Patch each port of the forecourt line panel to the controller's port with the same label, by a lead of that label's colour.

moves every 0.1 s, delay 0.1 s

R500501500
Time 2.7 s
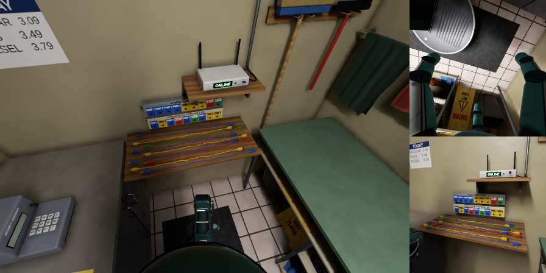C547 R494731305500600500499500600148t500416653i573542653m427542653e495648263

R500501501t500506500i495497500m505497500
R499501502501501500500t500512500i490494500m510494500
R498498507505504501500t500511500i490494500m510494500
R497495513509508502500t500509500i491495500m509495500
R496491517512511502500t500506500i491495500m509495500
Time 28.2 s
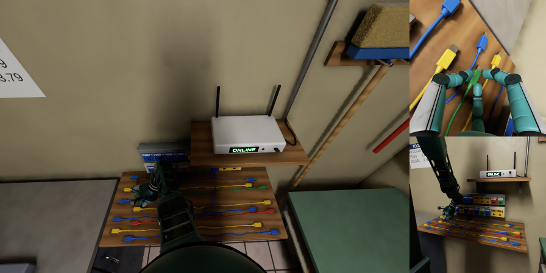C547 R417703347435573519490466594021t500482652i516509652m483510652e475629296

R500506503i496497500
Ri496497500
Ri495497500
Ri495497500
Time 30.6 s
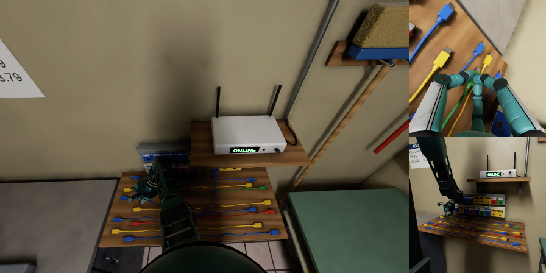C547 R418696346435573520490466594007t500483652i499499650m485508651e476632292

R501499500500501501500t500510495i492495494m511493494
R504498500500503501500t500513494i489493492m515491492
R512495499500507501500i489493491m515491491
R520492498501512502500i489494492
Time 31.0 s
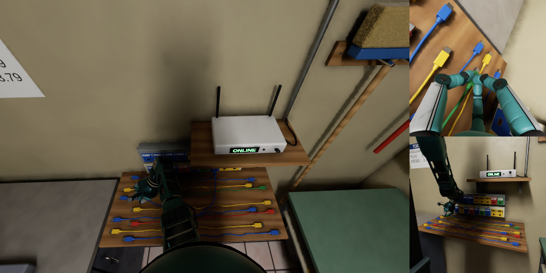C547 R419695347435573522493466594007t500484652i498499649m486508651e477633291

R527491498501516504500t500512494
R531492499502518504500t500507496i495497496m511494494
R532492502502518504500t500510495i493496495m513493493
R525494503502514503500t500501502i510506506m500500502
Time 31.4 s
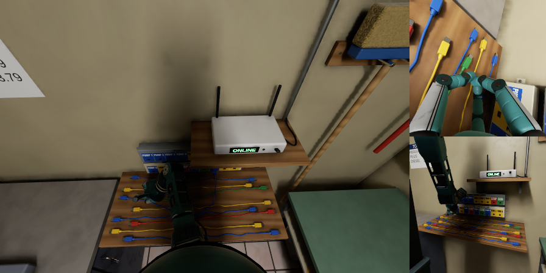C547 R430690346439570538516464592005t500487651i494497646m488507650e485641279

R513498502501508502500
Rt500503501m502499502
R499502501500500500500t500506499m504498500
Rt500507499m505497500
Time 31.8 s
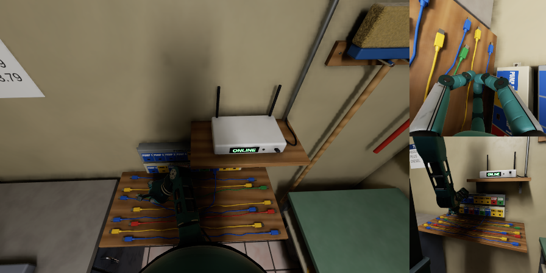C547 R435689347441568545526464589003t500487653i502501651m488507653e488644273

R500501500t500507499m506497499
Rt500507499m506497499
Rm506496499
R500502500500499500500t500504498i501501500m504498499
R500502500500498500500t500499498i504502500m500500498
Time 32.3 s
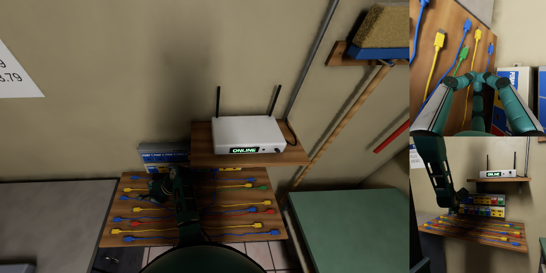C547 R435689347441568544526464590000t500491655i505503652m491505654e488644273

R502503499500494499500t500495498i506504500m496502498
R504504497499489498500i506504500
R505505496499485497500m496502500
R505506496499483497500
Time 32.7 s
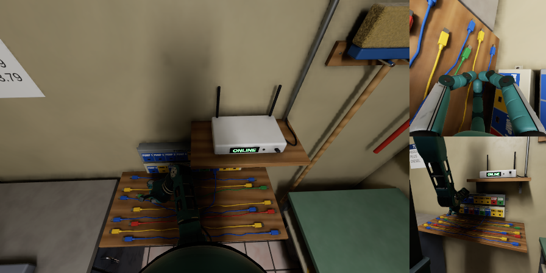C547 R436690346439569539518464592008t500487652i510506652m490506652e488643275

R505507496499482497500t500499500
R504507496499482497500
R502510496499485497500
R498515497499489498500
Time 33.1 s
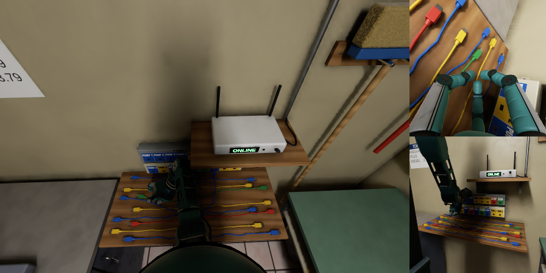C547 R438692344434571522493465593012t500486652i512507653m487507653e487639283

R495520498499494498500
R494522500
R495519501
R497515501
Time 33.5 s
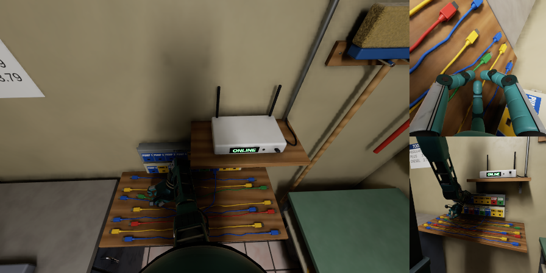C547 R436699343433573514482466592012t500485652i512507653m487507653e485636288

R498510501
R499506500
R499503500
Rt500499500i501501500m499501500
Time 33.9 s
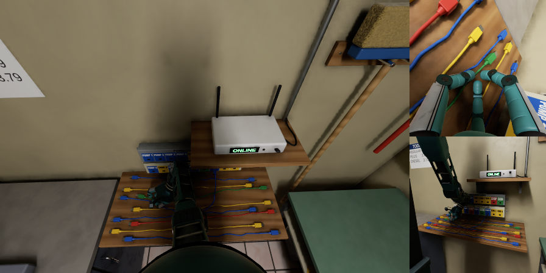C547 R435703343434573514483466592012t500485652i512507653m487507653e484635290

Rt500494500i506503500m494503500
Rt500490500i509505500m491505500
hold
Rt500494500
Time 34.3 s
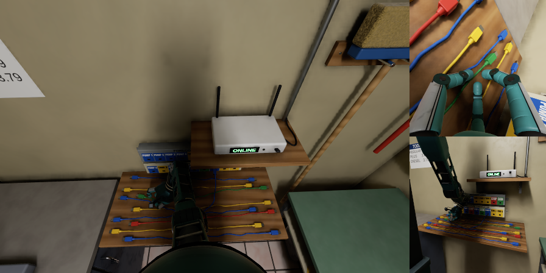C547 R435703343434573515483466592023t500480652i517510652m483510652e484635290

hold
Rt500496501
R499502500
R498502500t500496501
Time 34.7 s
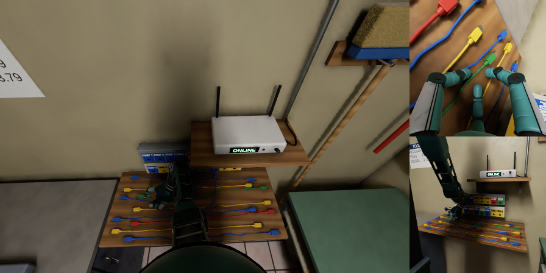C547 R435703343434573515483466592032t500476652i521512653m479512652e484635290

R492502501
R485503502t500496502
R477503503
R473503504
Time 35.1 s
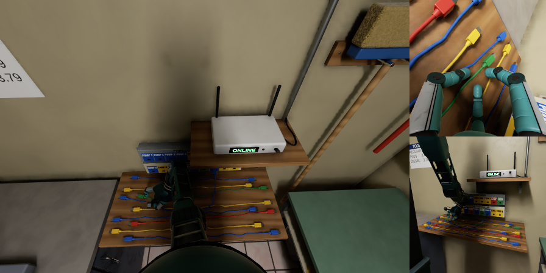C547 R432703344434573514483466592033t500475652i521512653m479512652e482634291

R471503504
R473503504t500498501i499499500m501499500
R481503503t500504501i495497500m504497500
R491504502t500504500
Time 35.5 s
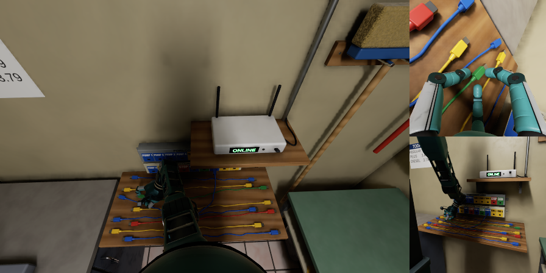C547 R422703345434573514482466592032t500476652i521512653m479512653e477629296

R498505501t500505500i495497500m505497500
Rt500504500i495497500m505497500
Rt500504501i495497500
Rt500499501i495497500m501500500
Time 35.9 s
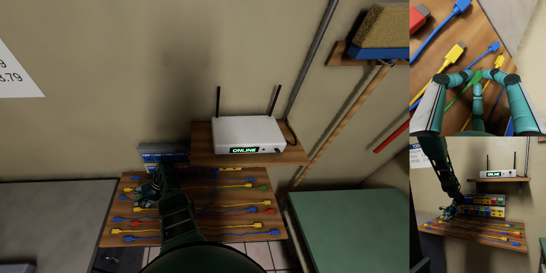C547 R420704345434573514483466592019t500482652i515509653m484509653e475627298

Rt500498500i495497499
Ri495497500
Ri495497500
Ri496497500
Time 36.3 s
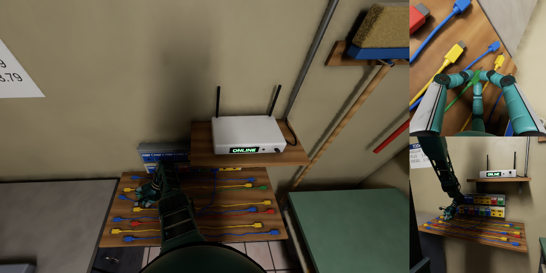C547 R420704345434573514483466592014t500483652i510506653m484509653e475627298

Rt500500501i498499499m502499499
Rt500504499i494496496m507496497
R500503501500500500500t500505498i493496495m508495496
hold
R500502501
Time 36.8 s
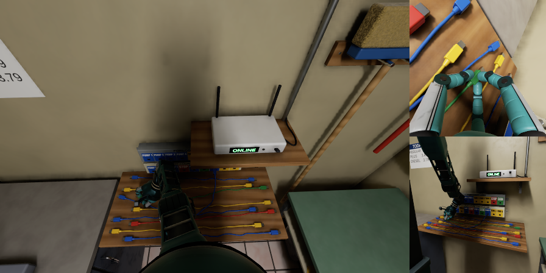C547 R420704345433573515483466592011t500483652i507504652m486508652e475627298

R500500500t500506498i494496497m508495496
R500496501t500507497i494496497m510494495
R500491501
R500487501t500506497i498499499m508495496
